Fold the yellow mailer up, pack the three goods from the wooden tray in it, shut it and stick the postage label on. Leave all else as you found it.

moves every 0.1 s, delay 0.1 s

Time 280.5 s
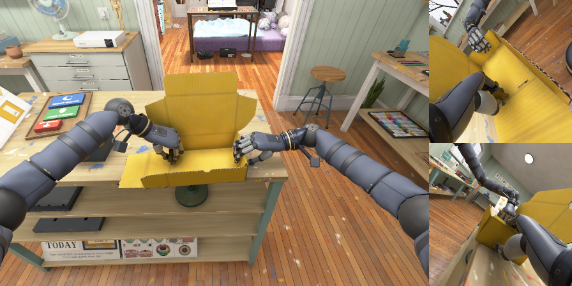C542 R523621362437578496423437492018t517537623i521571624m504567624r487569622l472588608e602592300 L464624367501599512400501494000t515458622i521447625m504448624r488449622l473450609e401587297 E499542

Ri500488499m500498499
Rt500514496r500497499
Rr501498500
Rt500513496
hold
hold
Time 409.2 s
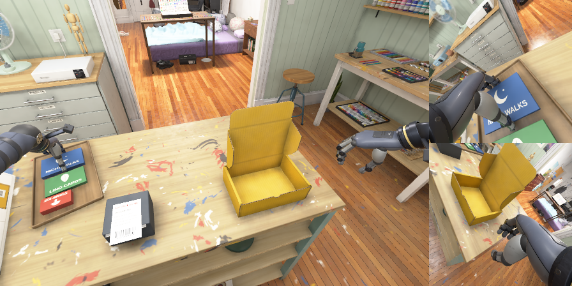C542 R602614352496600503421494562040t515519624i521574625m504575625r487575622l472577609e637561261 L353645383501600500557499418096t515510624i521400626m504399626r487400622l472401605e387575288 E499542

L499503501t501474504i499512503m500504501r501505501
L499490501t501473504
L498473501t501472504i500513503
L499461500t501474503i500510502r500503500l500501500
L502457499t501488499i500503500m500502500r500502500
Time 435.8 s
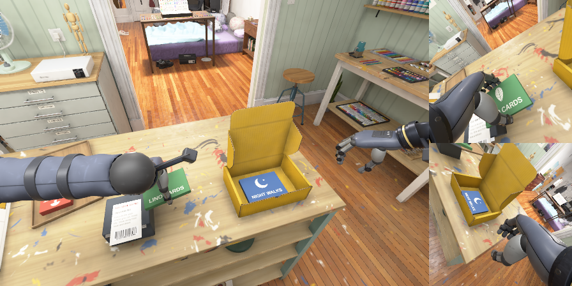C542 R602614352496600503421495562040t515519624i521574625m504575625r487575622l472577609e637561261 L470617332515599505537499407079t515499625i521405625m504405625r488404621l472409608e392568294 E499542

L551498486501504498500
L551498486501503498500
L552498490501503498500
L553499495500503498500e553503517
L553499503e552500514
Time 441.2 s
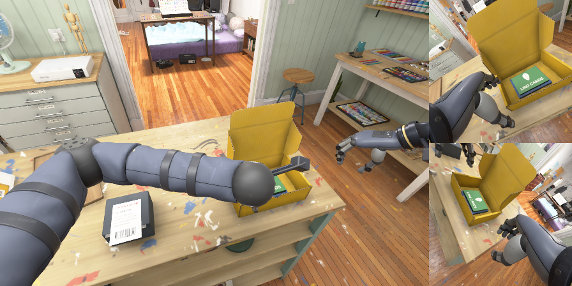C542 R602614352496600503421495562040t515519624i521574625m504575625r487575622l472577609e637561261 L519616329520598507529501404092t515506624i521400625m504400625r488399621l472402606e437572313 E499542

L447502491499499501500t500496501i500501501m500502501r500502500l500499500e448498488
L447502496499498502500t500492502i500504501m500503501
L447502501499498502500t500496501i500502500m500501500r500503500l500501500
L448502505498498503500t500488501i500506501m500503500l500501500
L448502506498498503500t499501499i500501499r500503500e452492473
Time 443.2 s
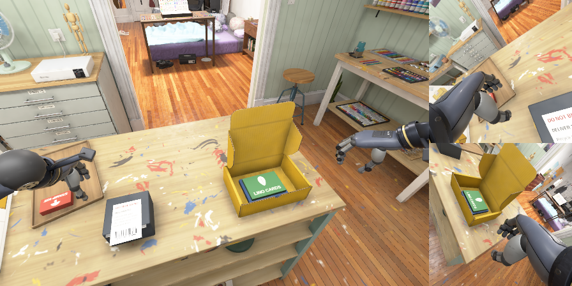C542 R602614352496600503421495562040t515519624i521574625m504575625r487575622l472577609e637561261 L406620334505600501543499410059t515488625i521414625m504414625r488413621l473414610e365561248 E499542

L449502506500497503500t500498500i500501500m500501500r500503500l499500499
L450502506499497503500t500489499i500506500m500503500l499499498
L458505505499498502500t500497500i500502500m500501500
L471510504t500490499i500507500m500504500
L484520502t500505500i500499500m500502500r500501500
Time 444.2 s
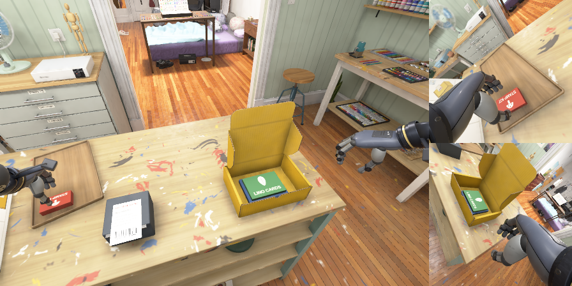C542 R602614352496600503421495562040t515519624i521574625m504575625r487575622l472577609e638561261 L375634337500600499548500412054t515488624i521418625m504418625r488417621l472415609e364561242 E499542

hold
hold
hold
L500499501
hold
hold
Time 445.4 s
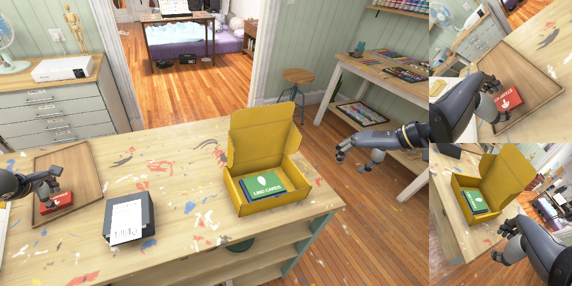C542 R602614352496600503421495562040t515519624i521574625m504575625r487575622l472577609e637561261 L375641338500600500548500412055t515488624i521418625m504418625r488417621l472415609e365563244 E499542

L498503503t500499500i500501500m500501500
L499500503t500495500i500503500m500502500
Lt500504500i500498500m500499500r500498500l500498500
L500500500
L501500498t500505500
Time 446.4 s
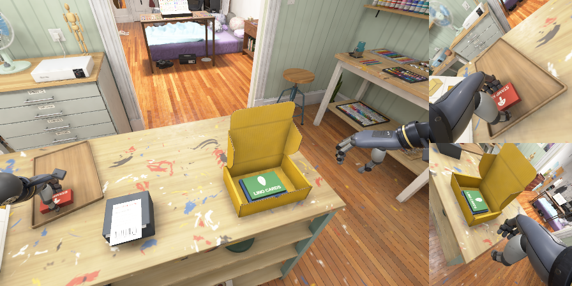C542 R602614352496600503421495562040t515519624i521574625m504575625r487575622l472577609e637561261 L375644339500600500548500412056t515489624i521418625m504418625r487417621l472415609e365564246 E499542

hold
hold
Lt500499500r500502500l500502500
Lt500493500i500503500m500501500
Lt501486499i500507500m500504500
Lt501479497i500511499m500506499
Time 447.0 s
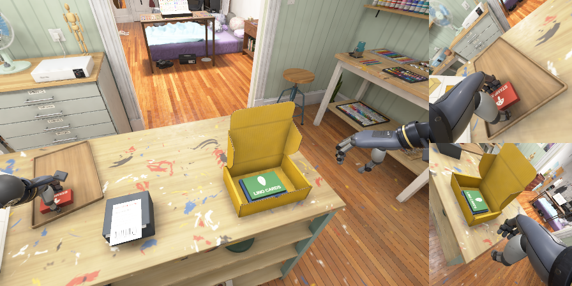C542 R602614352496600503421495562040t515519624i521574625m504575625r487575622l472577609e637561261 L375646339500600500548500412052t515485624i521419625m504418625r487419621l472417609e365565246 E499542

Lt501483497i500511499m500506499r500507500l500506500
Lt500488498
Lt500491498i500509499r501502500
Lt500481496i500514498m500507499r501502500
Lt501475494i500516498m500507499r501503500
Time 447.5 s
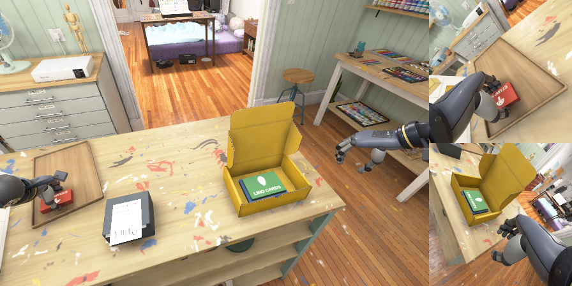C542 R602614352496600503421495562040t515519624i521574625m504575625r487575622l472577609e637561261 L375646339500600500548500412045t516481624i521421625m504421625r487421621l472423609e365565246 E499542

Lt501473493i499517497m500509498r500503500l500501500
Lt501473493i499518497l500503500
Lm500510498
hold
hold
L500484500
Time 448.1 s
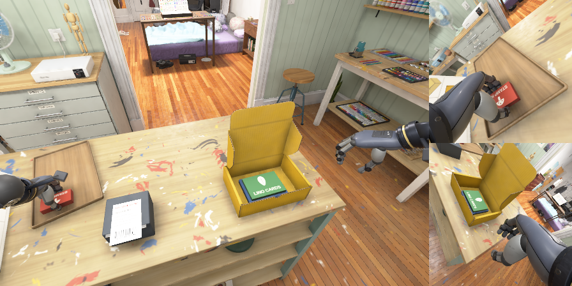C542 R602614352496600503421495562040t515519624i521574625m504575625r487575622l472577609e637561261 L375646339500600500548500412044t516481624i521422625m503422625r487422622l472425609e365565246 E499542

L500467500
L500457500
L502458499
L507463499500501500500
L514471499500501499500
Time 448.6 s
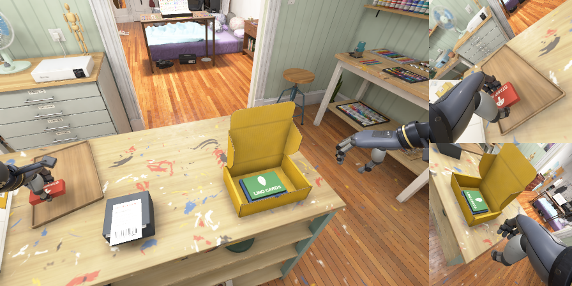C542 R602614352496600503421495562040t515519624i521574625m504575625r487575622l472577609e637561261 L375630339500600500548500412044t516481624i520422625m503422625r487422622l472425609e364561242 E499542

L527480497501501498500
L539488495501502498500
L548494493500502498500
L552497493500502498500
L554498494501503497500
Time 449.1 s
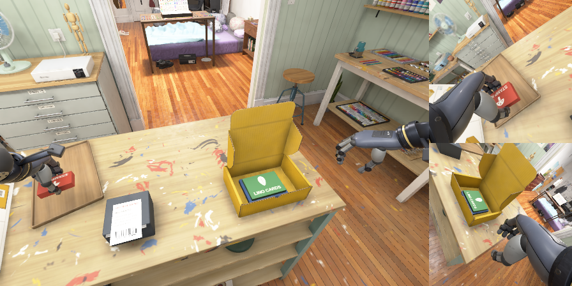C542 R602614352496600503421495562040t515519624i521574625m504575625r487575622l472577609e637561261 L391620337502600501545500411044t516481624i520422625m503422625r487422622l472425609e364561242 E499542

L554498494501503497500e504504522
L553498493501502498500t500472492i500517497m501508498r500503499e506505526
L553498493501502498500e508505530
L554499493500503497500
L554498493500503497500
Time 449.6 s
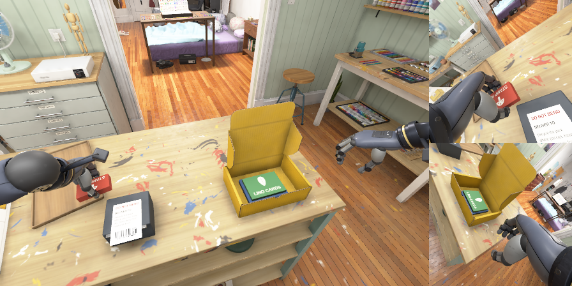C542 R602614352496600503421495562040t515519624i521574625m504575625r487575622l472577609e637561261 L420619333507600503541500409044t515481624i521422625m504422625r487422621l472425609e367564255 E499542

L553498493501502498500
L553498493501502498500
L553498493501503497500
L554498492500503497500e530509542
L554498493500502497500e535508543
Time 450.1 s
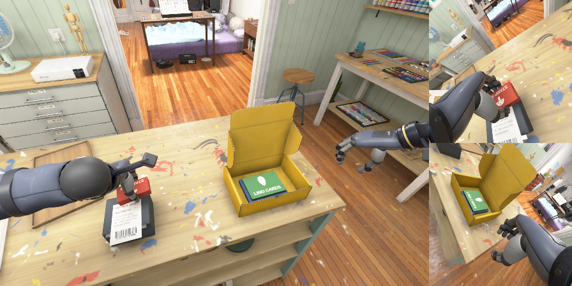C542 R602614352496600503421495562040t515519624i521574625m504575625r487575622l472577609e637561261 L450618330511599504537500407044t515481624i521422625m504422625r487422621l472425609e377570276 E499542

L553498493501502498500e539509541
L553498493501503498500e544509538
L553497493501503497500
L553497493501502497500
L553498493501502498500
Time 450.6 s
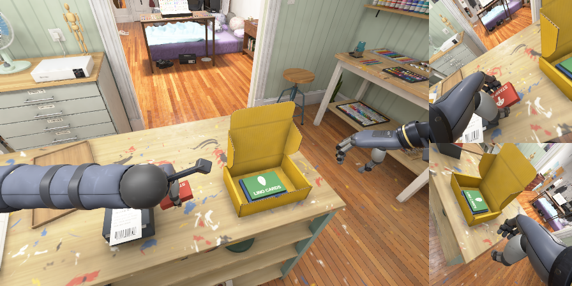C542 R602614352496600503421495562040t515519624i521574625m504575625r487575622l472577609e637561261 L479617327516599505533500406044t515481624i521422625m504422625r487422621l472425609e398574298 E499542

L554499495501503498500e551504524
L554499498501502498500
L553498504e552500516
L552499509500501499500e550488514
L552499513e549485511
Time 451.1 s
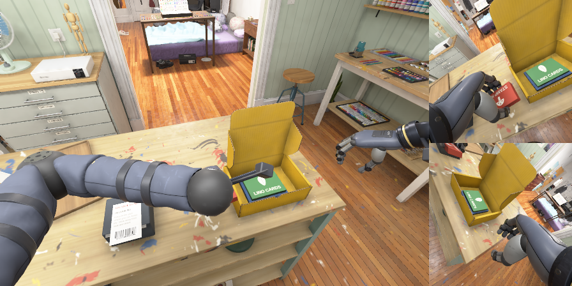C542 R602614352496600503421495562040t515519624i521574625m504575625r487575622l472577609e637561261 L508616326519598506530500405044t515481624i521422625m504422625r487422621l472425609e426577310 E499542

L551500515e549491506
L550500517500500500500e548495502
L547501521500500501500
L538506531499500505500
L526511540498500509500
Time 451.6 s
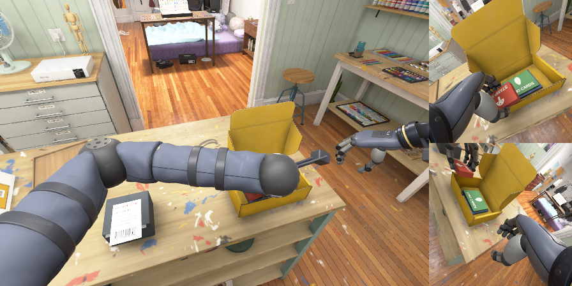C542 R602614352496600503421495562040t515519624i521574625m504575625r487575622l472577609e637561261 L535617335518598505529500404044t515481624i521422625m504422625r487422621l472425609e453573314 E499542

L516514542497500511500
L509518539497500510500
L504524527499500507500
L501529514500500504500
L499529505
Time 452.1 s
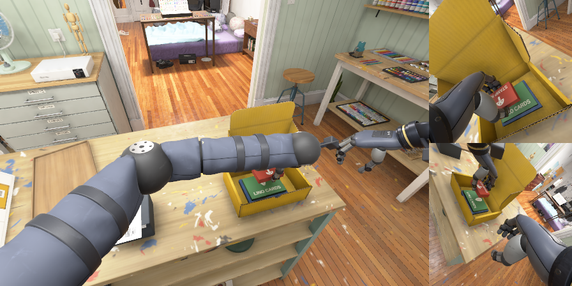C542 R602614352496600503421495562040t515519624i521574625m504575625r487575622l472577609e637561261 L543626354501600500530499405044t515481624i521422625m504422625r487422621l472425609e471572310 E499542

L498527502
L499523501
L500517500e501515495
L500509499e500509497
hold
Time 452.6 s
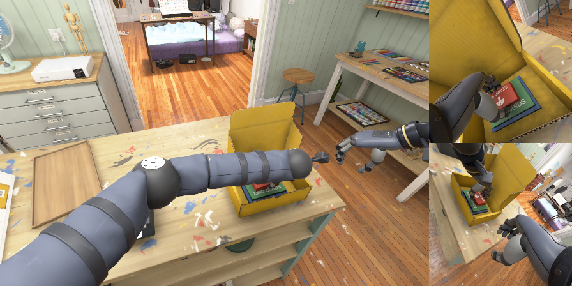C542 R602614352496600503421495562040t515519624i521574625m504575625r487575622l472577609e637561261 L543639355500600500530500405044t515481624i521422625m504422625r487422621l472425609e474580307 E499542

hold
L499500500
hold
L499500500
hold
L499500500
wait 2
R485485496501503501500 Lt499476494i500515498m501507499r500502500
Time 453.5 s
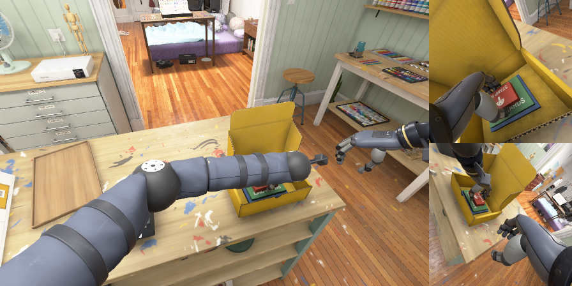C542 R602614352496600503421495562040t515519624i521574625m504575625r487575622l472577609e637561261 L543640355500600500530500405044t515481624i521422625m504422625r487422621l472425609e473581307 E499542

R469470492502507501500 Lt499484497i500510499m500505500r500501500
R463462490502509501500 Lt500495499i500503500m500502500
R462462491502509502500 Lt501500500i500499500m500500499r500500499l500499500
R463464491502508502500 Lt500501500i500498500m500498500r500498500l500498500
R464465491502508502500 Li500499500m500499500r500499500
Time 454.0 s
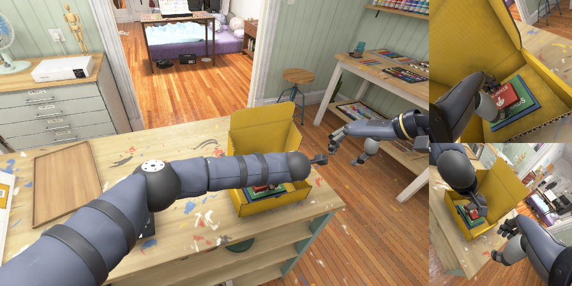C542 R588600349494600507429491570040t515519624i521574625m504575625r487575622l472577609e639559257 L543640355500600500530500405046t515483624i521421626m504421625r487421621l472425609e473581307 E499542

R464465491502508502500 Lt500501500i500498500m500498500r500498500l500497500
R463464491503508503500 L500498500t500507500i500494500m500494500r500495500l500493500
R463464491503508503500 L500484500t500508500r500497500l500492500
R463464491502508502500 L500468500t500505500i500498500m500498500l501496500
R463464491502508502500e492487522 L500461500t500501500i500502500m500502500l500497500
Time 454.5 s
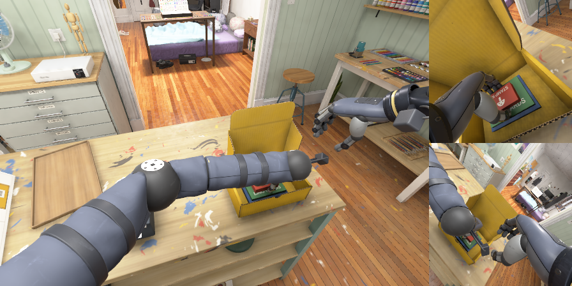C542 R568580344492599513441485579040t515519624i521574625m504575625r487575622l472577609e638556261 L543637355500600500530500405058t515489624i521415626m504415625r487417621l472418609e473580307 E499542

R463465491502509502500 L499463497
R463464491502509502500 L500473485
R465467491502508502500 L501484471e495494503
R478479494 L499486460500501500500e492494504
L494480455500502500500e490485506
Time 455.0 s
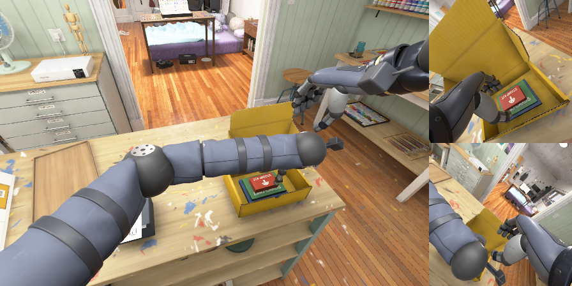C542 R549561339491598518455479587040t515519624i521574625m504575625r487575622l472577609e631548275 L543621349500600500530500405058t515490624i521417626m504417625r487417621l473415609e471573310 E499542

L486471461500505500500e482472509
L477465470500508501500e472457511
Re500502500 L470462478499509501500e467452509
L467460481499509500500e463453505
L468459483499510500500e463451500
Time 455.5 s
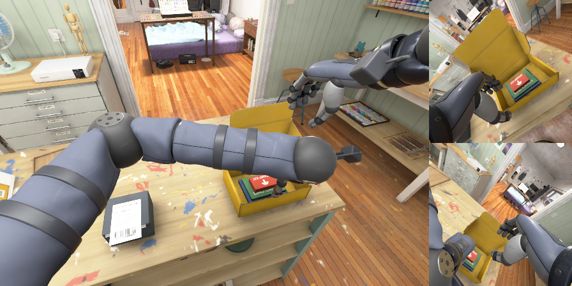C542 R547560338490598519456479587040t515519624i521574625m504575625r487575622l472577609e630547276 L534605330500600502519501402057t515490624i521417626m504417625r487417621l473415609e459556314 E499542

L468459483500510500500e462455496
L468459483500510500500e461462493
L468459483500510501500e461460488
L468459483500510501500e459465486
L468459483500510500500e459476485
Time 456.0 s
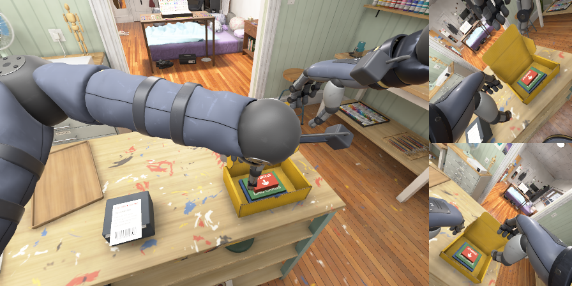C542 R547560338490598519456479587040t515519624i521574625m504575625r487575622l472577609e630547276 L518584321501600502501502400057t515490624i521417626m504417625r487417621l473415609e438533311 E499542

L468460483499510500500e458484485
L466461486499511500500e457489483
L462467493500512500500
L458475503501513500500t500497500i500503500m500503500r500503500l500503500
L454486514500514500500t500493500m500502500
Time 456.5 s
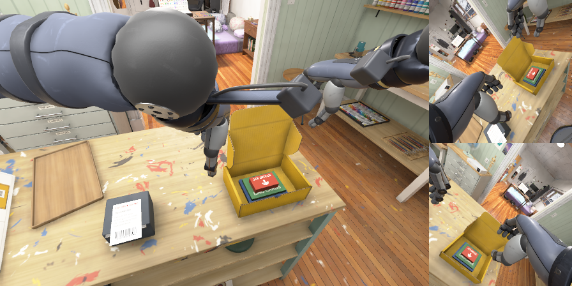C542 R547560338490598519456479587040t515519624i521574625m504575625r487575622l472577609e630547276 L499564313501600503481503402057t515490624i521417626m504417625r487417621l473415609e414525302 E499542

L452495522500514500500t500497500m500503500r500503500l500504500
L452499526501514500500t500495500i500503500r500502500
L452500526501514500500t501488498i500508499m500505499r500504500l500503500
L453500525501514500500t500498500i500502500m500501500
L453500525501514500500t500491498i500506499m500504499r500504500l500504500e470520469
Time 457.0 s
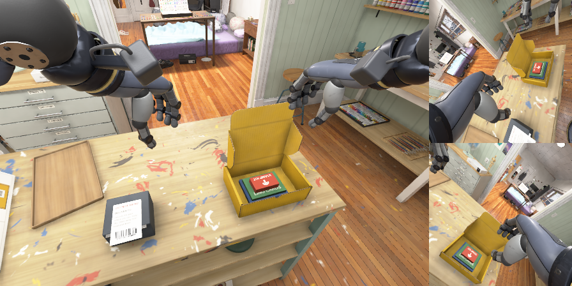C542 R547560338490598519455479587040t515519624i521574625m504575625r487575622l472577609e630547276 L474560324503600503457504410044t515482624i521423626m504421625r487421621l473419609e387540287 E499542

L453500526501515500500t499503501i500501500m500503500
L456500525501514500500t500497500i500503500m500501500
L472500516501508500500t500504501i500499501m500501501
Li500499500
Lm500501500
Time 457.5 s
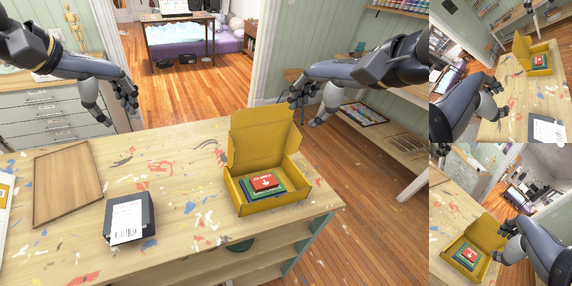C542 R547560338491598519455479587040t515519624i521574625m504575625r487575622l472577609e631547276 L452560335504600504437506422037t515478624i521427625m504424625r487425621l473423609e376549275 E499542

L502500499500500501500
hold
hold
B500500502
B500500507
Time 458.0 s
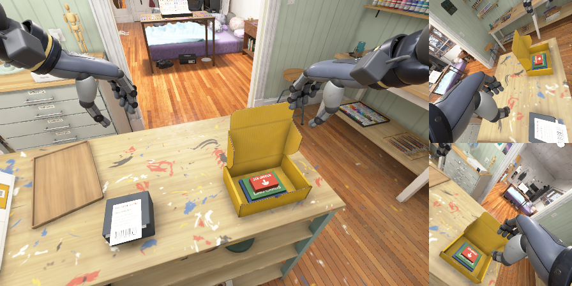C542 R547560338491598519456479587040t515519624i521574625m504575625r487575622l472577609e630547276 L452560336503600504437505423040t515480624i521426625m504426625r487425621l473423609e375549275 E499542

B500500516
B500500525
R498500500 L498500499 B500500533
B500500540
B500500548
